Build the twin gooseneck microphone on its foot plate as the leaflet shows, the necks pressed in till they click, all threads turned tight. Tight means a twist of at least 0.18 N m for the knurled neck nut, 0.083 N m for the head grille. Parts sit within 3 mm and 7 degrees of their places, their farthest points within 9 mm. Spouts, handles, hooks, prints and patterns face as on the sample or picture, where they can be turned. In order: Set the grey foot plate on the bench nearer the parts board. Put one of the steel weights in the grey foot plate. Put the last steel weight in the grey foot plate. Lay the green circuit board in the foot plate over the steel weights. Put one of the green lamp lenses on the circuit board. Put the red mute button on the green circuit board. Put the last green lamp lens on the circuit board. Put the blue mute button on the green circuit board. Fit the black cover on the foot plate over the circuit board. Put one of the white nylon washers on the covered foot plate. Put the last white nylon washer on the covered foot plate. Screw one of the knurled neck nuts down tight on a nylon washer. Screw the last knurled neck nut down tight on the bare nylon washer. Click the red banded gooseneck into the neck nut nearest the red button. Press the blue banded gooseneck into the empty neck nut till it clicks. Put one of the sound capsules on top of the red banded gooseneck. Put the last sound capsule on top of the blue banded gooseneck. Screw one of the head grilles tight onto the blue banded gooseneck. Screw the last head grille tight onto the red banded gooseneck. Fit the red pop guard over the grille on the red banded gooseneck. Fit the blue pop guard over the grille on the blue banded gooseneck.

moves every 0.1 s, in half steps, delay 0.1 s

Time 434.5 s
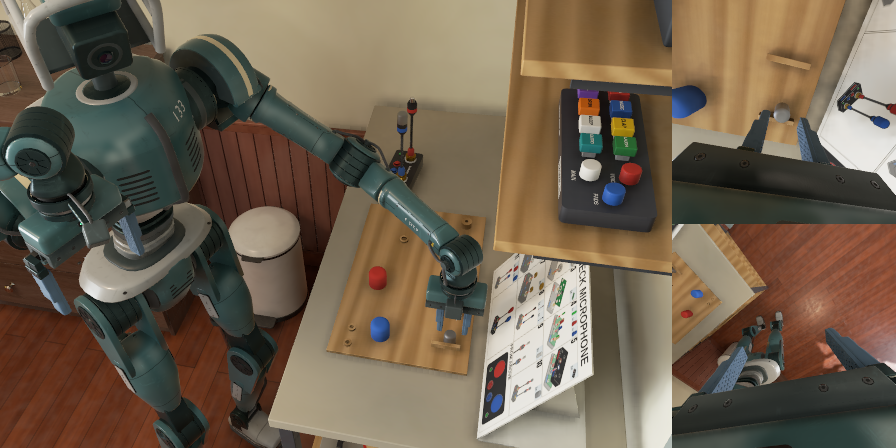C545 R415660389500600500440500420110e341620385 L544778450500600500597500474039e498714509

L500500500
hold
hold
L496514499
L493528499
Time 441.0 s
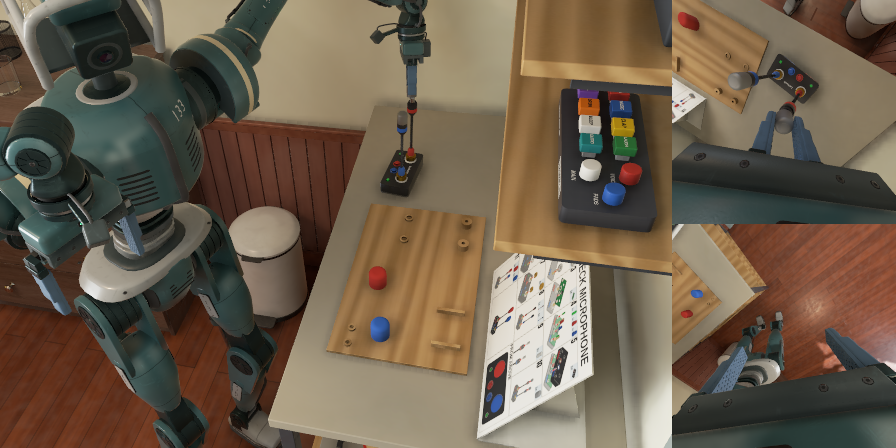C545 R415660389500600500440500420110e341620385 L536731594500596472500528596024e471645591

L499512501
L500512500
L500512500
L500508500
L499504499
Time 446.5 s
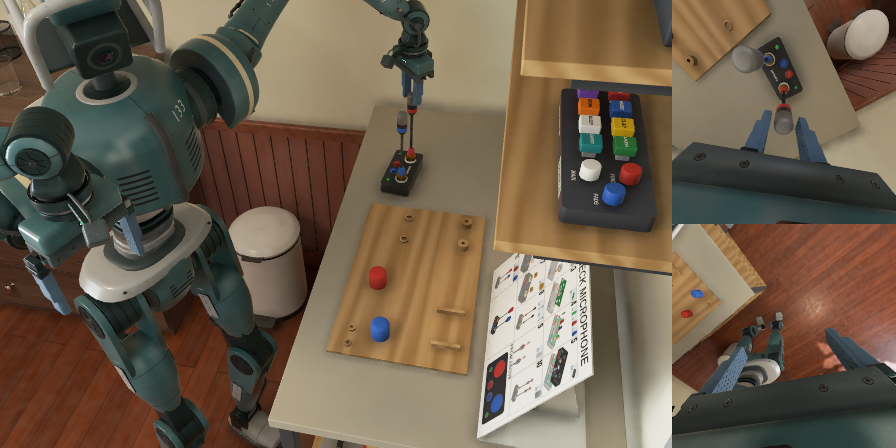C545 R415660389500600500440500420110e341620385 L536735593500600500434500575035e477635581

L500498500500378500500
L500500500499376499500
L500500500500376497500
L499500501500378500500
L500500500500378500500
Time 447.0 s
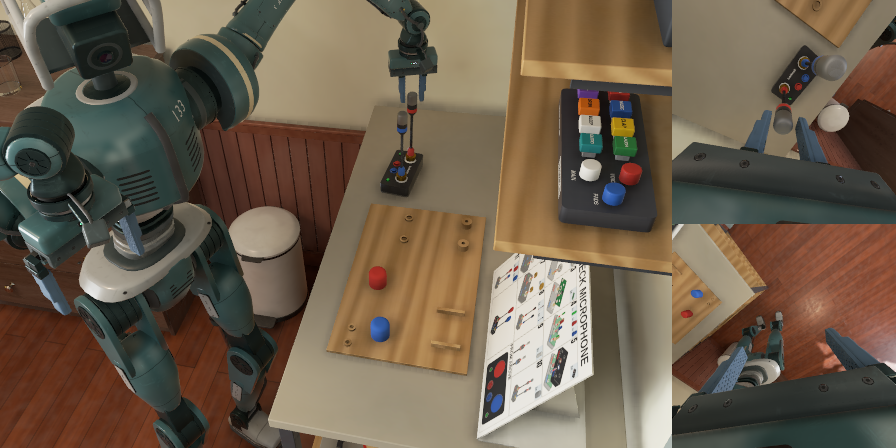C545 R415660389500600500440500420110e341620385 L536735593500600500404500474035e483631572

L501500501500380500500
L500500500500396500500
L500498500500418500481
L500500500500452500500
L499500501500482500500
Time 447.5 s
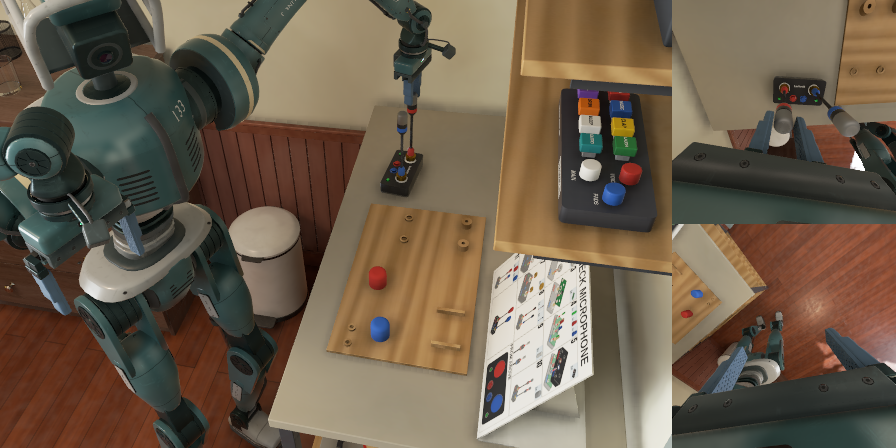C545 R415660389500600500440500420110e341620385 L536735593500600500454500411025e489630564

hold
L500500500
hold
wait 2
L500500500500532500500
L500500500500568500500
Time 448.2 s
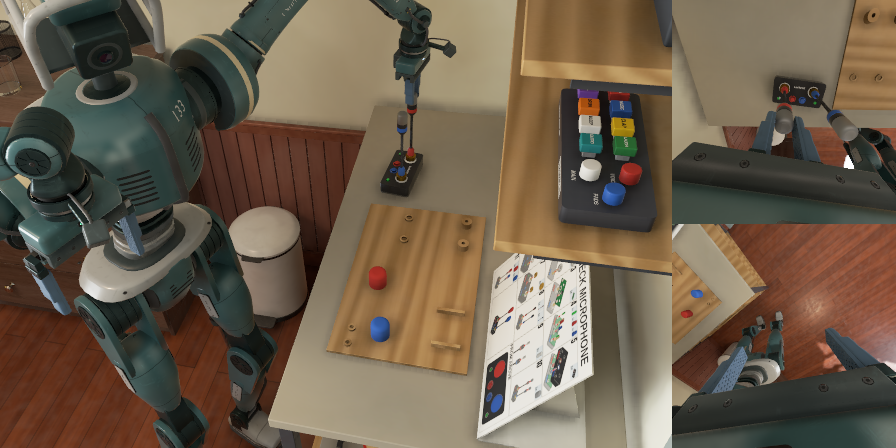C545 R415660389500600500440500420110e341620385 L536735593500600500448500415024e489630565

L499500499500596500500
L499500499500612500500
L499500499500620500500
L499502499499622501500
L499502499500622503500
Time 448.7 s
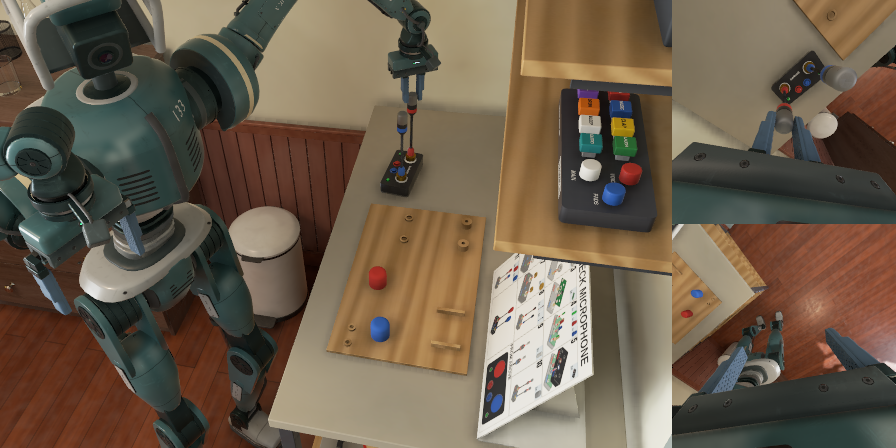C545 R415660389500600500440500420110e341620385 L536735593501600500400501498024e482632574

L499502499501622501500
L499502499500622500500
L499502499499622501500
L499502499500622503500
L499502499501622501500
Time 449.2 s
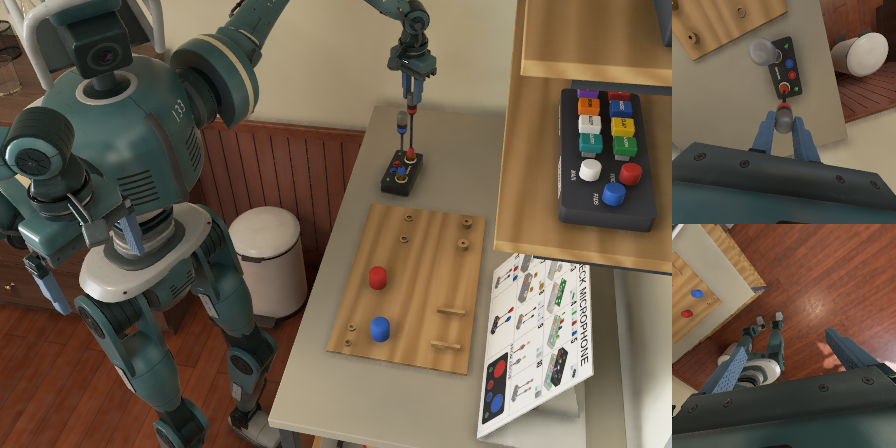C545 R415660389500600500440500420110e341620385 L536735593500600500454500589024e476636583

L499502499500622500500
L499502499500622500500
L499502499501622501500
L499502499501622501500
L500502500500622500500
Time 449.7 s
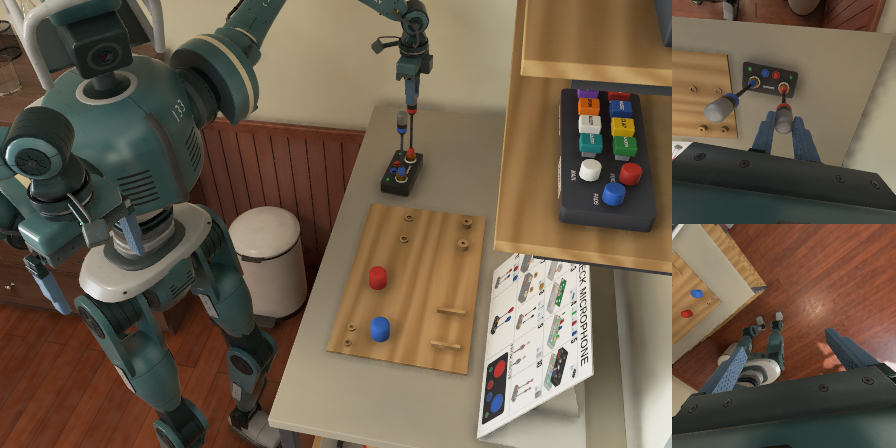C545 R415660389500600500440500420110e341620385 L536735593500600500559500581024e472642589

L500502500500622500500
L500502497501622501500
L500502497501622501500
L500502497500622500500
L500502497500620500500
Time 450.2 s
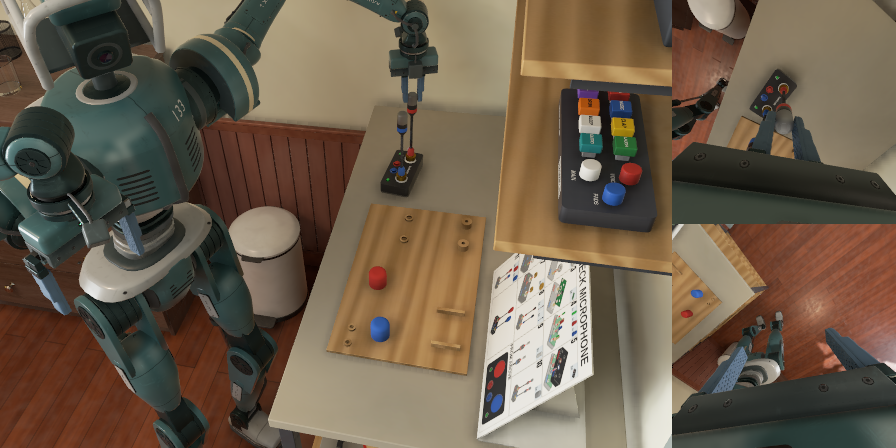C545 R415660389500600500440500420110e341620385 L536735593500600500599500483024e469646592

L500502497500604500500
L500502497500584500511
L500502497500550500500
hold
hold
